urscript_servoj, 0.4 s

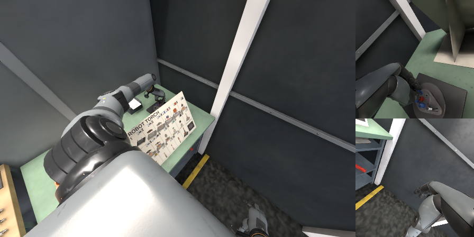R joints -47 17 -28 123 -22 -39 30, 293 -197 834, 1 1 -100, 100 0 1, 96, tips 17 -13 122, 29 106 123, 6 107 125, -18 107 121. L joints 27 59 -25 44 100 -55 -68, 546 596 885, -1 7 -100, -86 51 5, 0, tips 17 -38 123, 24 -56 124, 6 -53 125, -13 -41 60. Torso joints 796. Base. Head 40 52. Camera 108 49 1544, 48 40 -78, 64 -77 0
servoj([-0.8165, 0.2886, -0.4818, 2.1402, -0.3815, -0.6857, 0.5180]) # right
rq_move(0) # right
set_thumb([0.017, -0.013, 0.122]) # right
set_index([0.029, 0.106, 0.123]) # right
set_middle([0.006, 0.107, 0.125]) # right
set_ring([-0.018, 0.107, 0.121]) # right
servoj([0.4724, 1.0341, -0.4281, 0.7617, 1.7459, -0.9518, -1.1925]) # left
rq_move(255) # left
set_thumb([0.017, -0.038, 0.123]) # left
set_index([0.024, -0.056, 0.124]) # left
set_middle([0.006, -0.053, 0.125]) # left
set_ring([-0.013, -0.041, 0.060]) # left
set_torso([0.796])
set_base([0.000, 0.000, 0.0000])
set_head([0.6984, 0.9002])

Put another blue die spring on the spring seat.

set_index([0.029, 0.106, 0.124]) # right
servoj([0.4978, 1.0143, -0.4296, 0.7168, 1.7403, -0.9583, -1.2156]) # left
rq_move(254) # left
set_thumb([0.018, -0.042, 0.122]) # left
set_index([0.024, -0.053, 0.123]) # left
set_middle([0.006, -0.052, 0.124]) # left
set_base([0.000, 0.000, 0.0001])
